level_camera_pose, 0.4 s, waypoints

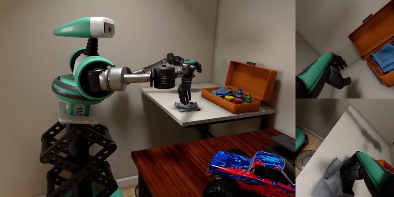R 217 471 1394, 12 96 -24, -18 26 95, 0, tips 14 43 125, 21 51 126, 4 49 126, -13 46 122, -28 49 109. L 342 354 1676, 51 84 19, -79 54 -29, 35, tips 15 -22 124, 22 -72 125, 4 -72 125, -13 -72 122, -28 -74 109. Base. Camera 498, 0 31 95, 100 -1 0
R554618599512596476482526595000t500500500i500500500m500500500r500500500l500500500 L586589669551584519421554471035t500500500i500500500m500500500r500500500l500500500 B500500500

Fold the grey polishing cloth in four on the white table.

R555618597512597480481522596092t501445499i500551500m500554501r499558501l498553494 L586589669551584519421554471034
